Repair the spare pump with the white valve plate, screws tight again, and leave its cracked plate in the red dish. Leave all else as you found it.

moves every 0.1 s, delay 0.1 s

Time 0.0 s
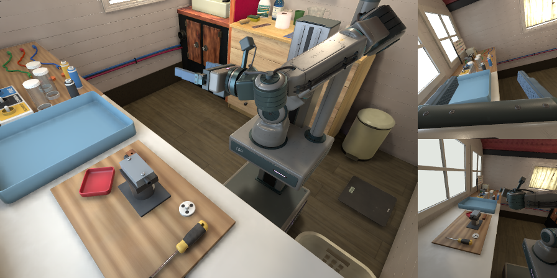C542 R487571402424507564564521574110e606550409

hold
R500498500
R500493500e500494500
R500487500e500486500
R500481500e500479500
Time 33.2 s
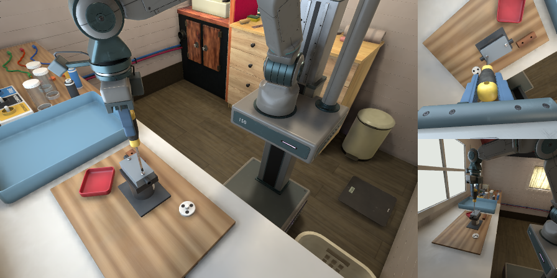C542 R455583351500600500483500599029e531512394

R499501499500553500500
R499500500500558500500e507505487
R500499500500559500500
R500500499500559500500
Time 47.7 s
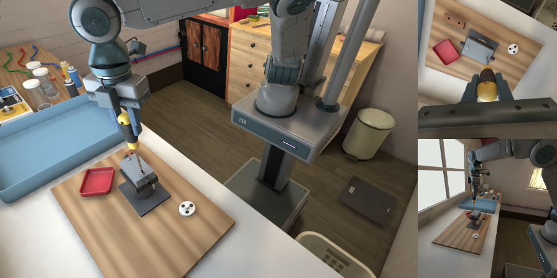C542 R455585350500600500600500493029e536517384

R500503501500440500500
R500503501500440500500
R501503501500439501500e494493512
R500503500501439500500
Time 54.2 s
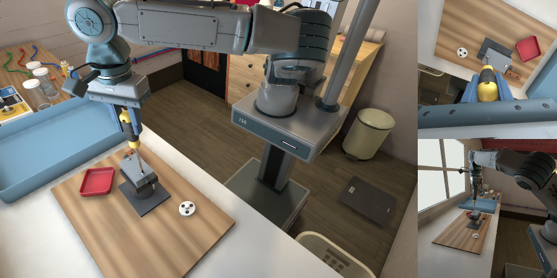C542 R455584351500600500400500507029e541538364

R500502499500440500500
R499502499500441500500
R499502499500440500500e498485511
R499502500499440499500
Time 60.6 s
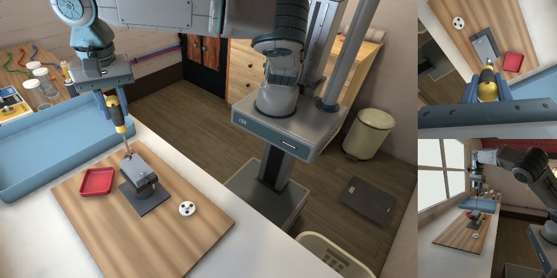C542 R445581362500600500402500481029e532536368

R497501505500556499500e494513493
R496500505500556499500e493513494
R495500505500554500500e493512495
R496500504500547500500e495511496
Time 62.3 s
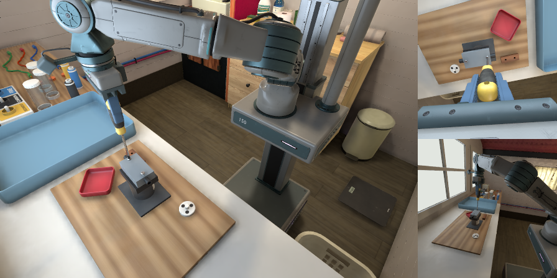C542 R443585364500600500432500573029e529544364

R499502500500447500500e501490505
R499502500500442500500
R499502500499441500500
R499502499499441500500e501487509
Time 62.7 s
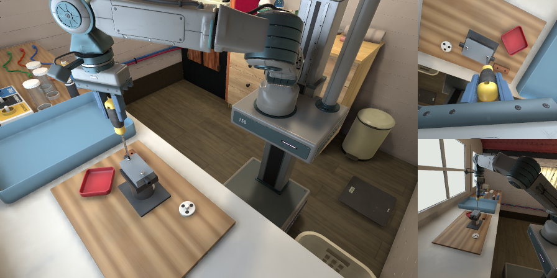C542 R443585364500600501401500511029e530539367

R500502499499441500500
R500503499500441500500
R500503499500440500500e500487510
R499503499499440500500
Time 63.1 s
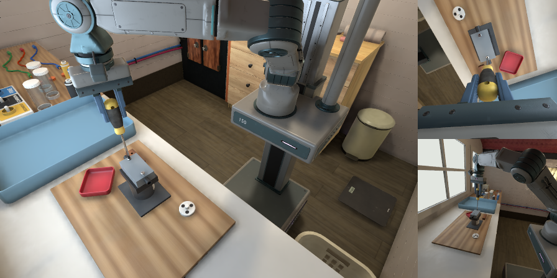C542 R443585364499600501424500435029e530533371

R499503499500441499500
R499503499500441500500e498488511
R500503500499441500500
R500503500499441500500
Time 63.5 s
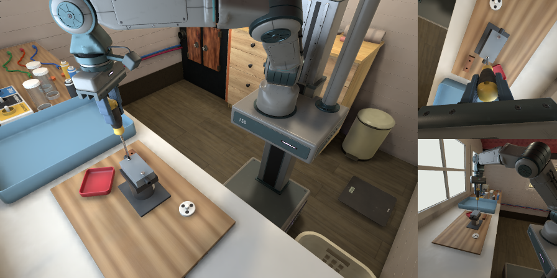C542 R442585364500600500497500400029e530528376

R500503499500441500500e497489512
R499503499500441500500
R500504499500441500500
R500504500500441500500e497490513
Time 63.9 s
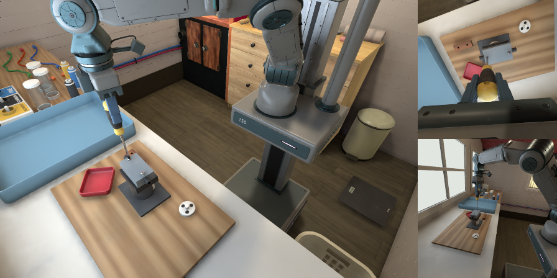C542 R442585364500600500570500429029e529523382

R500504500500441500500e497491512
R500504500500441500500e496492512
R500504500500441500500e496491513
R500504500500441500500e496492513
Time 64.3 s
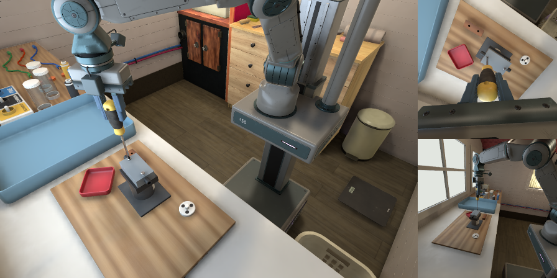C542 R443585364500600500600500503029e527519387

R500504500500441500500e495492513
R500504500500441500500e495493513
R500504501500441500500e495493513
R500503501500441501500e495494513
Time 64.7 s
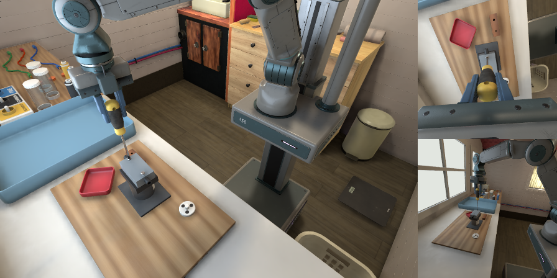C542 R443585364500600500566500575029e525516392

R500503500500442501500
R499503500500450500500
R499503500500461500500
R499503500500477500500
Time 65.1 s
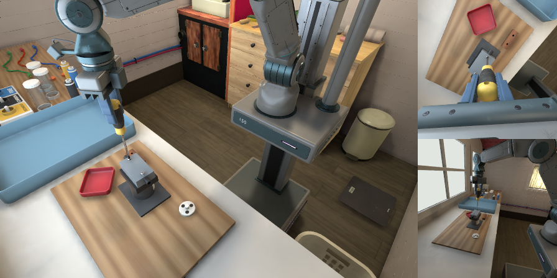C542 R443585364500600500499500600029e523514397

hold
hold
hold
R500501500
R500499501
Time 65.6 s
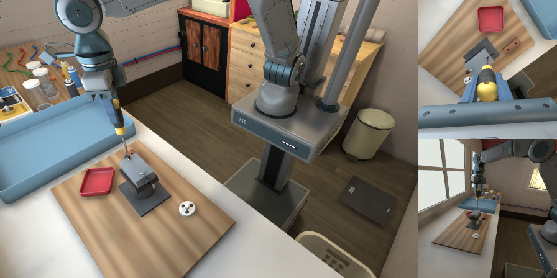C542 R443585364500600500485500599029e523514397

R500496501
R500493501500502500500
R500494500500513500500
R500498500500528500500e504502492
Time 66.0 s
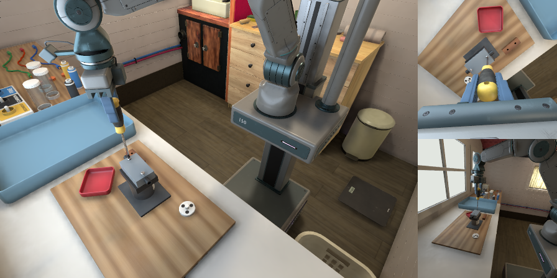C542 R443584364500600500488500599029e524514398

R500500500500543500500
R500500500500553500500
R500500500500558500500e505506487
R500500500500560500500
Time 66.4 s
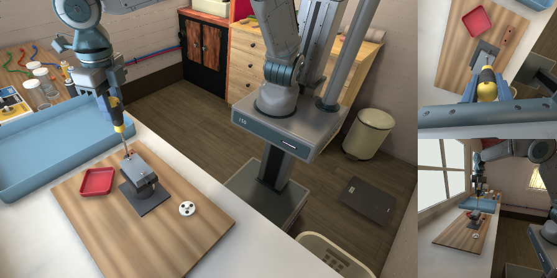C542 R443584364500600500548500588029e526515393

R500500499500560499500
R500500499500559499500e504508486
R499500500500559500500
R500500500500560500500
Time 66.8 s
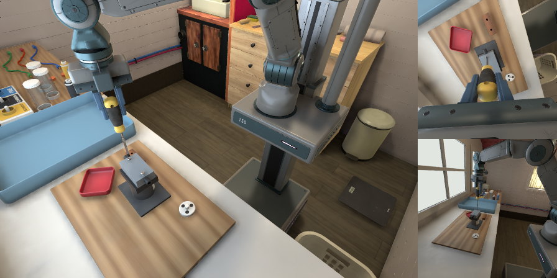C542 R443584364500600500597500523029e528518387

R500499500500560499500e504510485
R500500501500560499500
R500500499500559500500
R500500500500559500500e503512486
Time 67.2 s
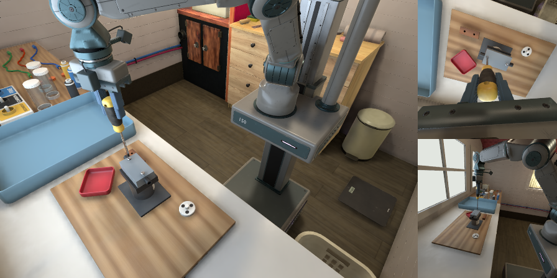C542 R443583364500600500582500443029e529522382

R499499501500559500500
R499500500500560499500
R500499500500560499500e501513486
R501500501500560499500
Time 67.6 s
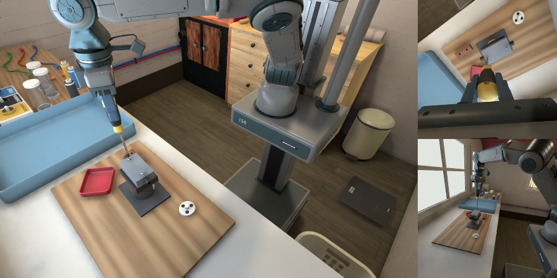C542 R442583364500600500513500401029e530527376

R500500501500559500500
R500500501500559500500e501515488
R500499501500560500500
R500500500500560499500
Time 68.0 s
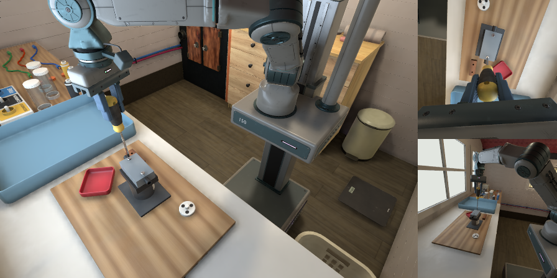C542 R443583364500600500435500424029e530533371

R500499500500560499500e499515489
R500500501500560500500
R500500500501559500500
R501500500500559500500e498514491
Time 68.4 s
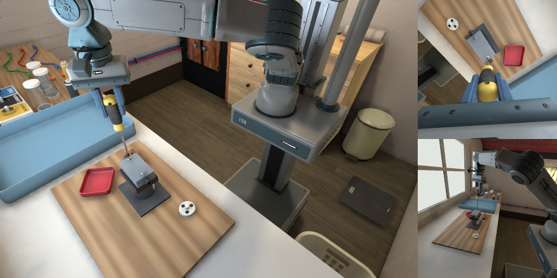C542 R443583364500600500400500498029e530538367

R500500501500560500500
R501501500500560500500
R501500500500560499500e497514493
R500500501500558499500
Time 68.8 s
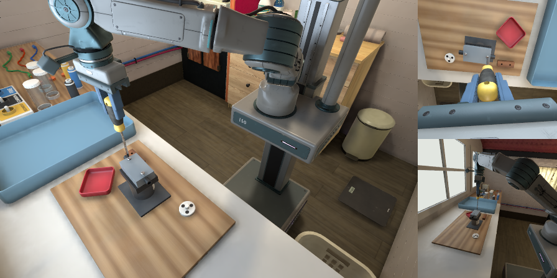C542 R443583364500600500431500572029e529544364

R499500500500550500500
R500500500500539500500
R501499500500523500500e498507497
hold
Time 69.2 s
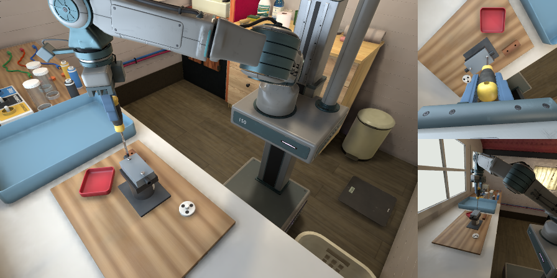C542 R443583364500600500489500599029e528547363

hold
R500500500500500500500
hold
R500500500
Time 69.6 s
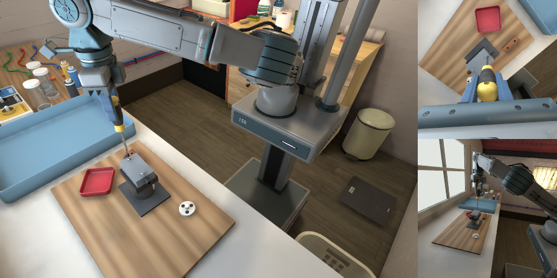C542 R443583364500600500492500600029e528548362

hold
R500502500
R500505500
R500506500
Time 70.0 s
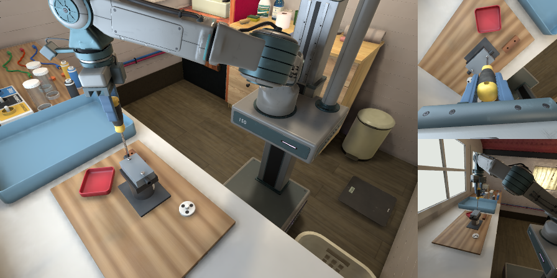C542 R443584364500600500492500600029e528548362

R500505500500498500500
R500503500500487500500
R500502500500474500500
R500502500500459500500e502493503
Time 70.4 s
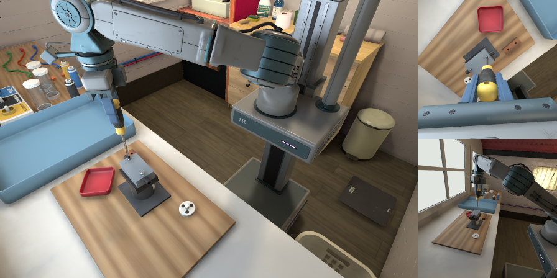C542 R443585364500600500475500597029e529547362

R500502500500449500500
R499502500500444500500
R499502500500444500500e502488506
R499502500500444500500
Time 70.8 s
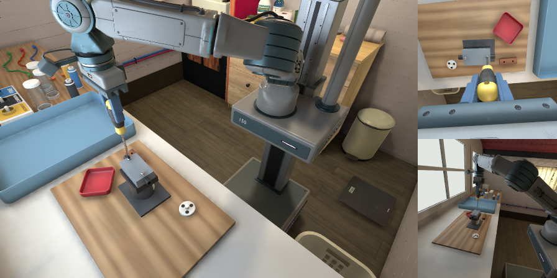C542 R443585364500600500417499555029e530543365

R500502500500443500500e501489506
R500502500500443500500
R499502500500443499500
R499502500500443499500e499487509
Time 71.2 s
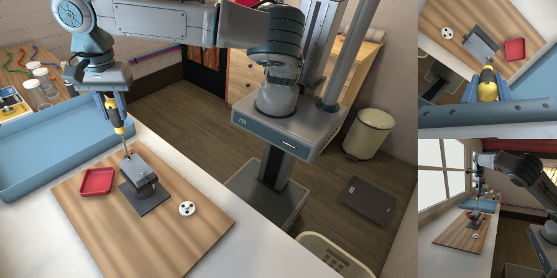C542 R443585364499600501402500480029e530538368

R499502500499443499500
R500502500500444500500
R500503499500443500500e500488510
R500503499500443500500
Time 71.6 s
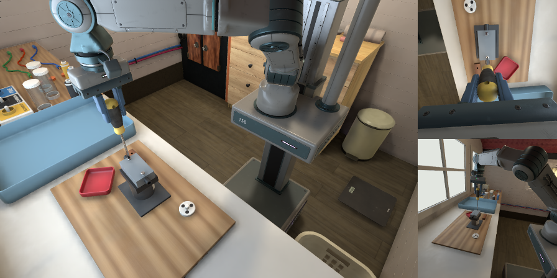C542 R443585364499600500445500416029e530532372

R500503500500443499500e499489511
R500503500500444499500
R500503500500444499500
R500503500500443499500e498489512
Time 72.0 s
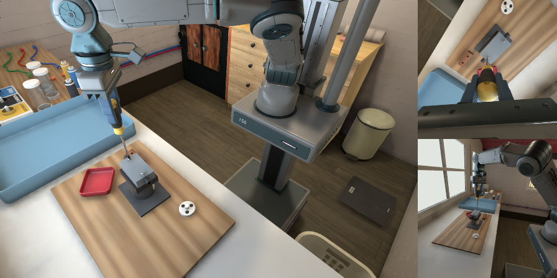C542 R442585364499600500520500402029e530527377

R500503500500443499500
R501503500500443499500
R501503500500443500500e497490512
R501504501500443500500
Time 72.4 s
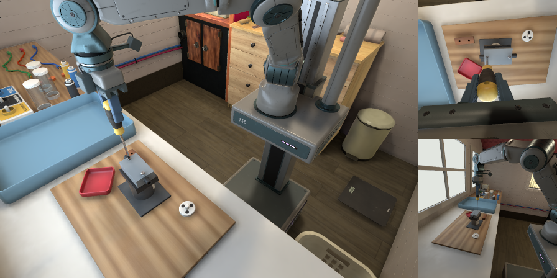C542 R443585364499600500584500446029e529522382

R500504500501444500500
R500504500501444500500
R500504501500443499500e495493512
R500504501500443500500e496494511
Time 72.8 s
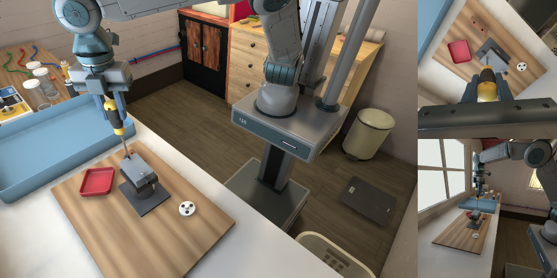C542 R443585364500600500598500521029e528518387

R500504501501443500500e496494511
R500503500501443500500e495494512
R500503501500443500500
R500503501500444500500
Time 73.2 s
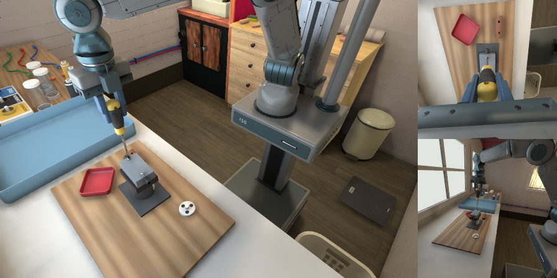C542 R443585364500600500554500584029e526516392

R500503501500445500500
R500503500501452500500e496498508
R500503501500462500500
R500503500500478500500
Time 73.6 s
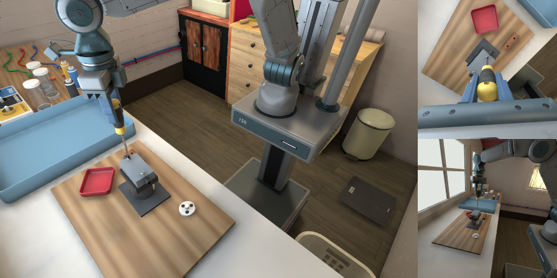C542 R443585364500600500491500600029e524514397

hold
hold
hold
R500501501
R500499501
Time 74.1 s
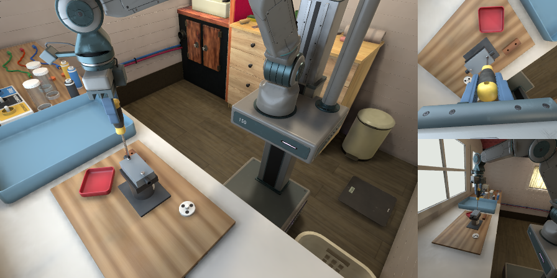C542 R443585364500600500483500599029e524514397

R500496501
R500493501500502500500
R500494500500514500500
R500497500500528500500
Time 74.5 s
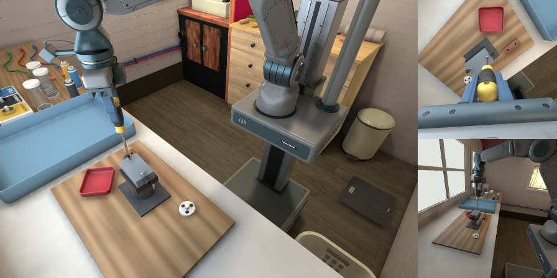C542 R443583364500600500486500599029e524514397

R500500500500543499500
R500500500500553499500
R500500500500558500500
R500500500500559500500e506506486
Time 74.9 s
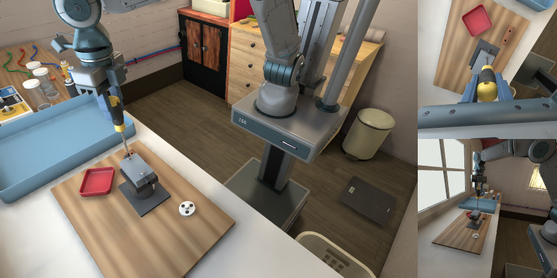C542 R443583364500600500547500588029e525515394

R500500500500560500500
R499500499500560499500
R499500500500560499500
R500500500500559500500e504508485
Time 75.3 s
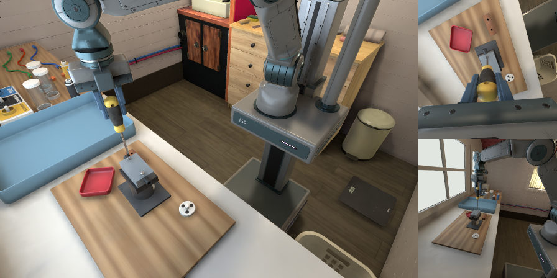C542 R443583364500600500597500524029e527518389

R500500500501559500500
R500500499500559499500
R499500500500560499500e503511485
R500500501500560499500
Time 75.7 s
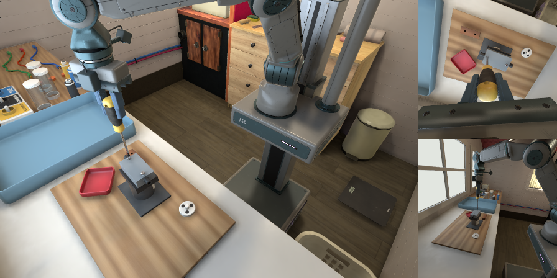C542 R443583364500600500583500445029e529521383

R500499500500560500500
R500500500500559500500e503513486
R500500501500560500500
R500500499500560499500
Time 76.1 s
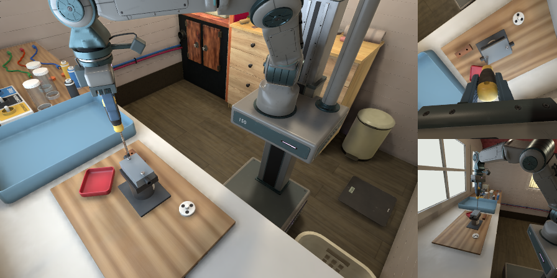C542 R443583364500600500515500401029e530526377

R500499500500560500500e501513487
R500499501500559500500
R501500500500559500500e501515486
R500500500500560499500
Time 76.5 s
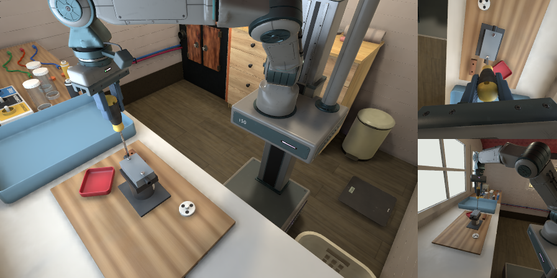C542 R443583364500600500436500423029e530532372

R500500501500560499500
R500500501500559500500e499514490
R501500500500559500500
R500500500500560500500
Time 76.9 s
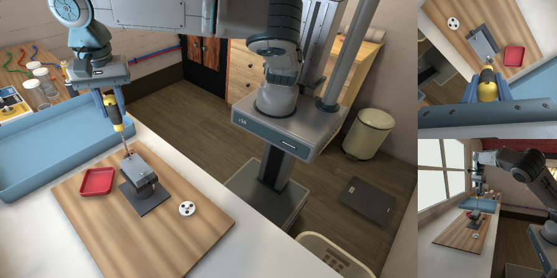C542 R443583364500600500400500495029e530537368

R500500500500560500500e498515490
R500500501500560500500
R500500500500559499500
R500500500500558499500e496513494
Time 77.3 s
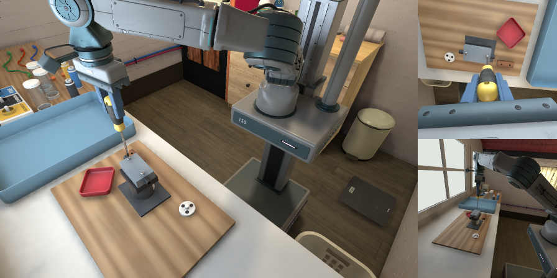C542 R443583364500600500430500571029e529543365

R500500501500551500500
R501500500501540500500
R501499500500523500500
hold
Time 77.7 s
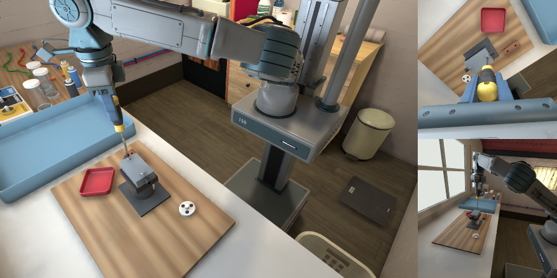C542 R443583364500600500488500599029e528546363

hold
hold
R500501499
R499502499
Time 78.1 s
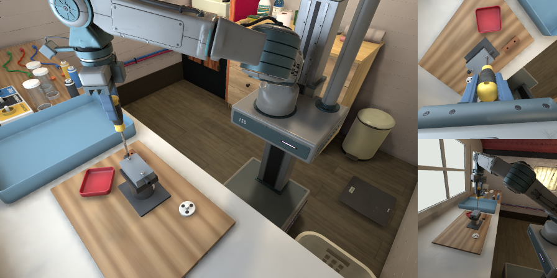C542 R443583364500600500491500600029e528546363

R499504500
R500505500
R500505500
R500504500501498500500
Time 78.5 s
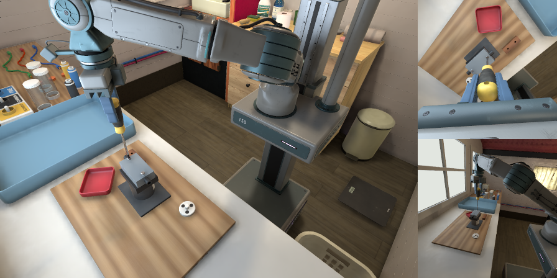C542 R443585364500600500490500600029e529547363

R500503500500486500500e499502499
R500502501500472500500
R500502500500457500500
R499502500500446500500e502489505
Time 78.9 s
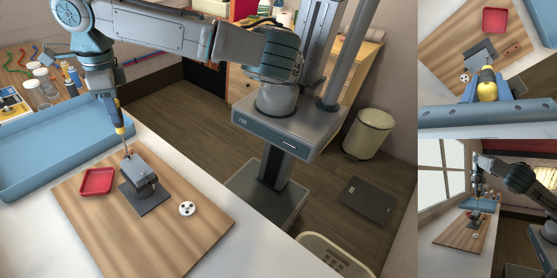C542 R443585364500600500457500590029e529545363

R499502500500441500500
R499502500500440500500e501488507
R499502500500440500500
R499502500499440500500e501487508
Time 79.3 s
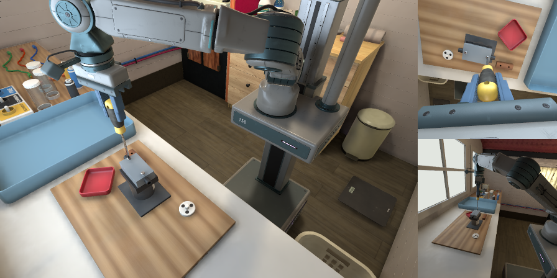C542 R443585364500600501405499530029e530540366

R499502500499440500500
R499502500499440500500
R500502499500439500500e500487510
R500502499500439500500
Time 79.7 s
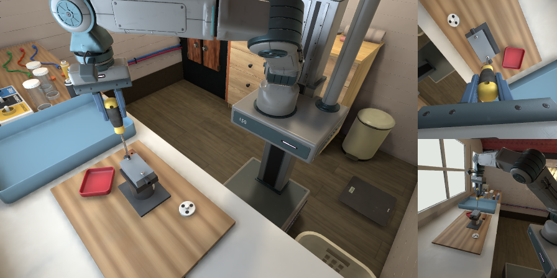C542 R443585364500600500414500449029e530534370

R500502499500440500500
R500502500500440499500e499486512
R500502500499440499500
R500503500500440499500e498488512
